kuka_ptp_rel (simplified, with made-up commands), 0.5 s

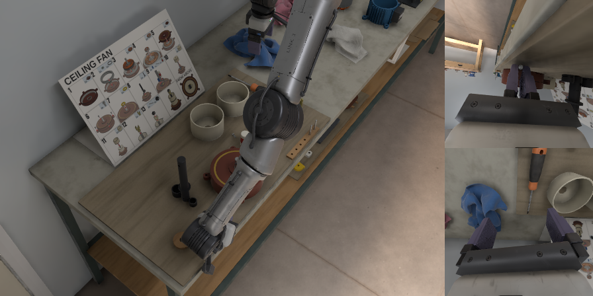R joints -41 9 -46 133 -23 -97 80, 60 -56 184, 0 0 -100, 67 74 0, 94. L joints 35 38 -77 24 113 -85 -162, 338 456 32, -49 -53 -70, 74 -68 -1, 8. Torso joints 607. Base. Camera 525 1046 1105, -18 -60 -78, -96 29 0

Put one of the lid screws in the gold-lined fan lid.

R: PTP_REL {A1 -0.03, A2 0.09, A3 0.07, A4 0.06, A5 0.05, A6 0.00, A7 -0.01}
L: PTP_REL {A1 -1.33, A2 10.43, A3 -0.31, A4 23.38, A5 -2.54, A6 8.58, A7 13.86}
L: GRIP(0.2)
